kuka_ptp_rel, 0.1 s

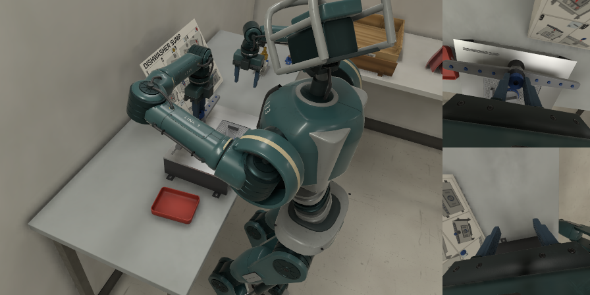R joints 82 75 -80 113 -91 93 -62, 398 -357 131, 0 0 -100, -98 -17 0, 68. L joints 103 6 -98 90 -77 83 -90, 410 -53 164, 0 0 -100, 12 -99 0, 29. Torso joints 411. Base. Camera -138 725 913, 36 -62 -69, -84 -55 6

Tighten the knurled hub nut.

L: PTP_REL {A1 -0.73, A2 -0.13, A3 0.80, A4 -0.22, A5 -0.77, A6 0.75, A7 -12.06}
L: GRIP(0.6)
